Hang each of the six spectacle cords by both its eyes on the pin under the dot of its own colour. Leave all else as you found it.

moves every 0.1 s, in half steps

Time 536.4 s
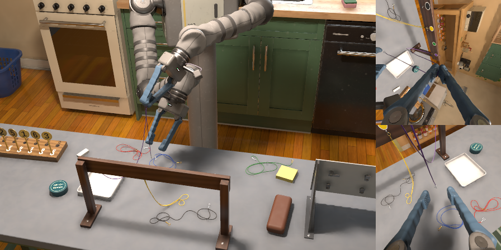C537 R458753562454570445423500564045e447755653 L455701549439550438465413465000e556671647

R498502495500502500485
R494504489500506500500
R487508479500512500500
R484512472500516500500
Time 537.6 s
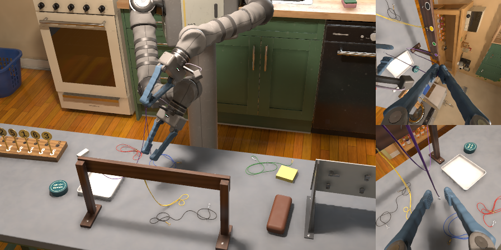C537 R453756553445570454435500576030e450748647 L455701549439550438465413465000e556671647

hold
hold
R500500500500498500486
hold
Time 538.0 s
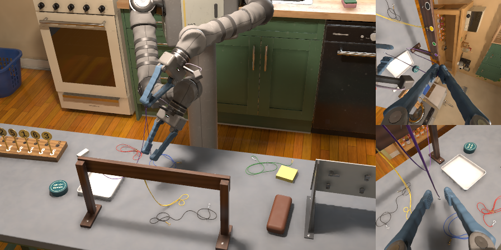C537 R453756553445570454436500576030e450748647 L455701549439550438465413465000e556671647

hold
hold
hold
hold
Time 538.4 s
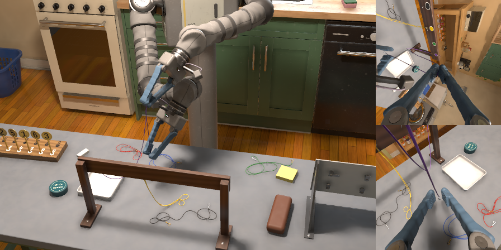C537 R453756553445570453435500576016e449749647 L455701549439550438465413465000e556671647

hold
hold
R500500500500502500484
hold
hold
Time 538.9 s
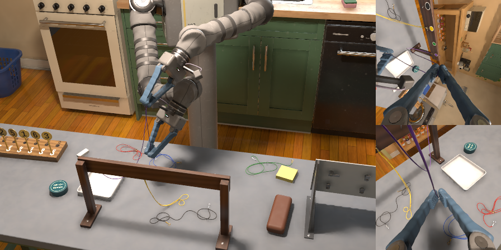C537 R453756553445570454435500576002e450749647 L455701549439550438465413465000e556671647

hold
hold
hold
R493496501505488509500 L500504496
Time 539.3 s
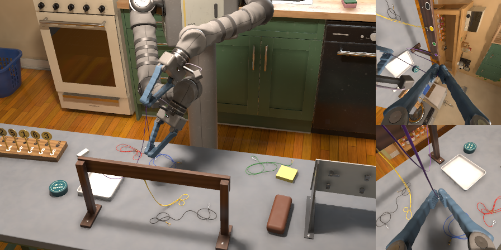C537 R453756553445570454436500577001e450748647 L455701549439550438465413465000e556671647

R483492504512476518500e461502501 L497510490
R465484507522458535500e430502502 L496520483499500502500
R449478509531442550500 L493528475498500504500
R437472511539430563500 L494536472497500503500
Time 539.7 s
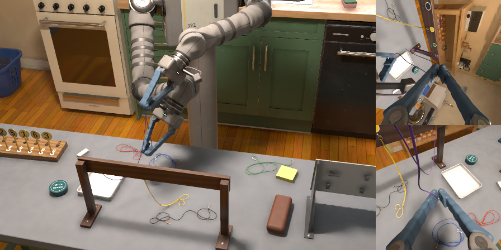C537 R448754554443565449423481562001e441749647 L455703547439549438465413465000e554674646

R433468511544424572500 L493544469497500503500
R432466509547424580500e361464501 L497550471496500505500
R435464506548426583500e360446499 L502556473496500505500
R436464498549430587500e368428495 L507562479496500505500
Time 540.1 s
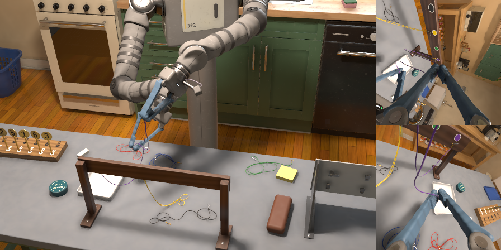C537 R438749555441554439424437518001e419744648 L454711542438547438467412466000e550682646

R441462491550432588500e377418495 L509564482494500504500
R444462484549436591500e389410496 L511566483494498504500
R446462480550438594500 L512568481494498504500
R444462477549442596500 L511566483496500505500
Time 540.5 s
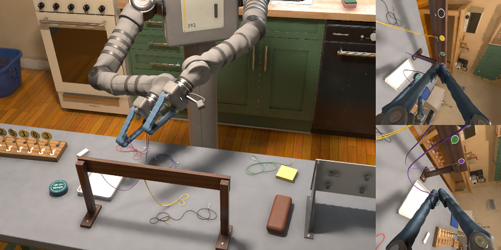C537 R429742553441541430467409475001e400731647 L456722540437544436469410469000e550689646

R447464472549446598500 L511562485496500505500
R455470456546450599500 L510550487
R463476437545454601500 L506538490497500501520
R471484417540460597500
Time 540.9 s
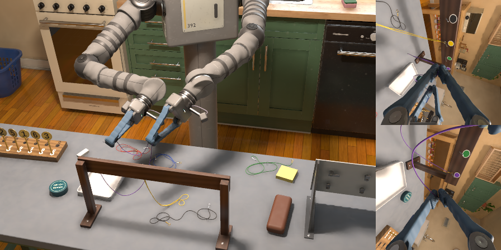C537 R422737548443529423521415452001e391718647 L457730538436541435471409471000e549697646

R479488405536466586500e507442473 L501512498
R485494410527474565500e516454472 L500504500
R489494422517482544500e519466475
R490498444
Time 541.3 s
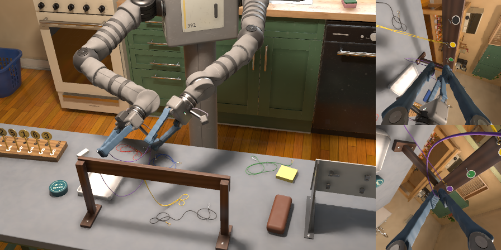C537 R418736533446518418565447445001e393710642 L457732537436541435471409471020e548698647

R494498463504494510500
R498500480501498503500
hold
hold
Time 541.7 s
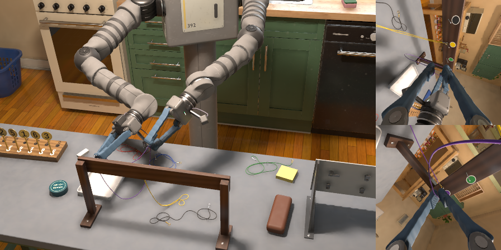C537 R417736528447517417568451446001e394709641 L457732537436541435471409471020e548698647

hold
hold
R500500500
hold
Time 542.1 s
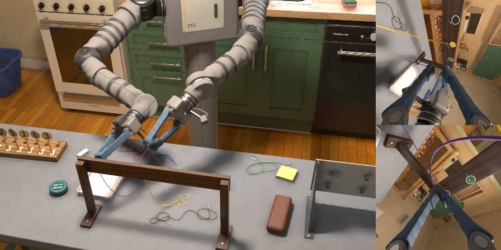C537 R417736528447517417568451446001e394709641 L457732537436541435471409471020e548698647

hold
hold
hold
hold
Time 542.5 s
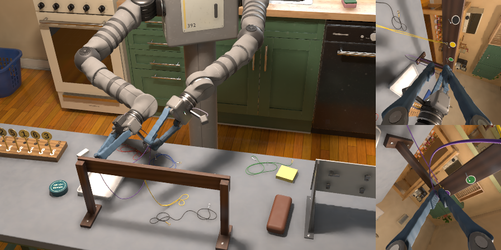C537 R417736528447517417568451446001e394709641 L457732537436541435471409471020e548698647

hold
hold
hold
hold
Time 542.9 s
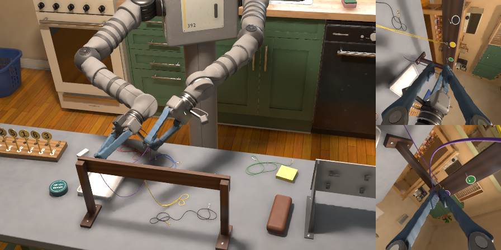C537 R417736528447517417568451446001e394709641 L457732537436541435471409471020e548698647

hold
hold
hold
hold
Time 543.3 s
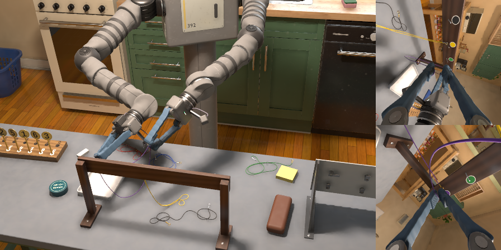C537 R417736528447517417568451446001e394709641 L457732537436541435471409471020e548698647

hold
hold
hold
hold
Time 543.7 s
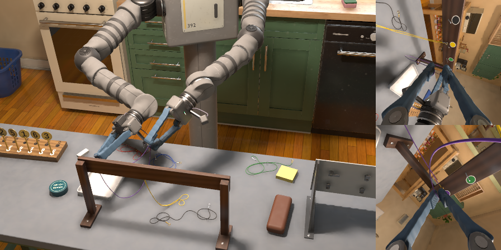C537 R417736528447517417568451446001e394709641 L457732537436541435471409471020e548698647

hold
hold
hold
hold
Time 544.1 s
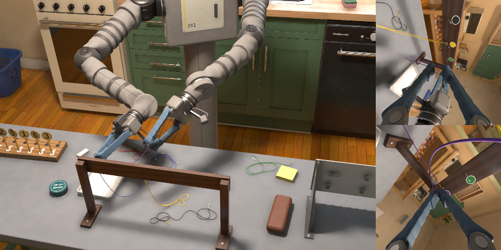C537 R417736528447517417568451446001e394709641 L457732537436541435471409471020e548698647

hold
hold
hold
hold
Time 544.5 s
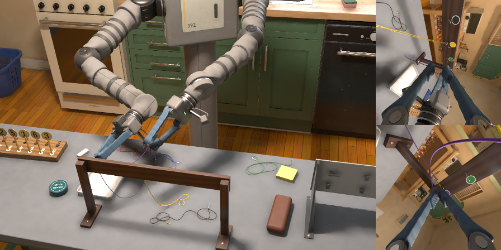C537 R417736528447517417568451446001e394709641 L457732537436541435471409471020e548698647

hold
hold
hold
hold
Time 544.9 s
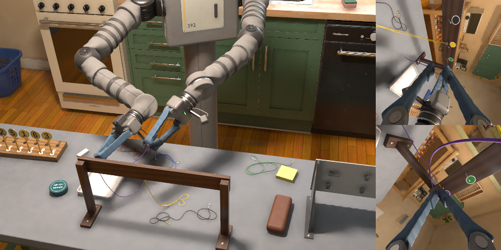C537 R417736528447517417568451446001e394709641 L457732537436541435471409471020e548698647

hold
hold
hold
L505502504503500499500
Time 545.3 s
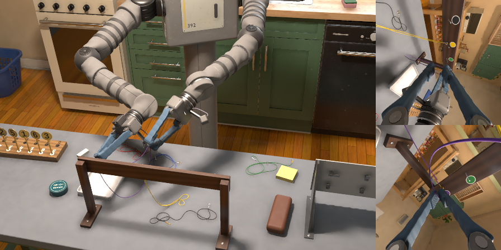C537 R417736528447517417568451446001e394709641 L457732537436541435471409471020e548698647

L513506510506500496500
L526510521511502489500e535472493
L537516530516504483500
L547518539522506479500
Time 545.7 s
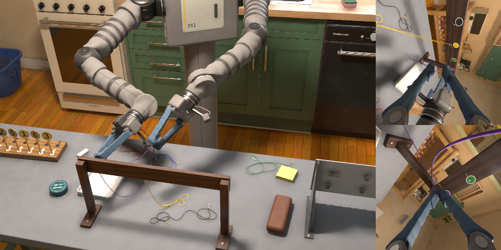C537 R417736528447517417568451446001e394709641 L460733539437545437468411468020e553695646

L551522545525506476500
L553520545525506476500
L549520544523506475500
L541516536519504480500
